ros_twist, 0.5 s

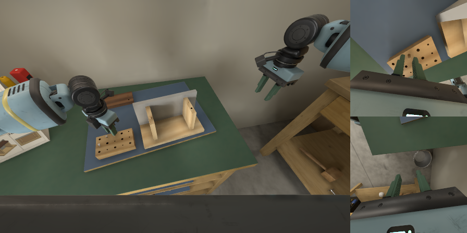R 541 -341 204, 0 1 -100, 95 32 1, 40. L 452 263 80, 0 0 -100, -44 -90 0, 21. Base. Head 0 50. Camera 150 0 532, 64 0 -77, 0 -100 0

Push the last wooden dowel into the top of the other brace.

right_twist: {linear: {x: 0.000, y: 0.000, z: 0.000}, angular: {x: 0.00, y: 0.00, z: 0.00}}
right_gripper: {position: 0.040}
left_twist: {linear: {x: 0.000, y: -0.002, z: -0.021}, angular: {x: 0.00, y: -0.02, z: 0.00}}
left_gripper: {position: 0.021}
cmd_vel: {linear: {x: 0.000, y: 0.000}, angular: {z: 0.000}}
head: {pan: 0.00, tilt: 0.00}
